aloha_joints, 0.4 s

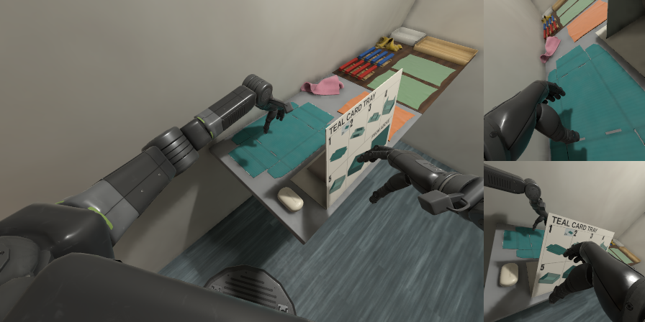R joints 20 77 -25 138 51 -47 49, 388 -217 1010, 20 28 -94, 92 27 27, 85, tips 15 -3 125, 21 96 126, 4 98 125, -12 97 122, -28 98 105. L joints 63 7 -50 50 42 -59 6, 662 40 884, -1 0 -100, -90 43 1, 83, tips 15 2 124, 21 -96 125, 4 -96 125, -12 -97 122, -27 -93 108. Torso joints 328. Base. Head 14 52. Camera 73 16 1412, 58 15 -80, 24 -97 -1
[1.092, 0.116, -0.879, 0.880, 0.737, -1.029, 0.112, 0.87, 0.015, 0.002, 0.124, 0.021, -0.096, 0.125, 0.004, -0.096, 0.125, -0.012, -0.097, 0.122, -0.027, -0.093, 0.108, 0.352, 1.343, -0.437, 2.417, 0.884, -0.827, 0.852, 0.89, 0.015, -0.003, 0.125, 0.021, 0.096, 0.126, 0.004, 0.098, 0.125, -0.012, 0.097, 0.122, -0.028, 0.098, 0.105, 0.328, 0.000, 0.000, 0.000, 0.245, 0.909]

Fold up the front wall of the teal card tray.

[1.077, 0.060, -0.878, 0.718, 0.747, -0.906, 0.021, 0.87, 0.015, 0.003, 0.124, 0.021, -0.097, 0.125, 0.004, -0.096, 0.125, -0.012, -0.097, 0.122, -0.028, -0.097, 0.106, -0.171, 1.353, -0.343, 2.450, 0.247, -0.370, 1.108, 0.85, 0.015, -0.009, 0.125, 0.021, 0.089, 0.125, 0.004, 0.089, 0.125, -0.012, 0.089, 0.122, -0.028, 0.090, 0.109, 0.328, 0.000, 0.000, 0.000, 0.246, 0.909]
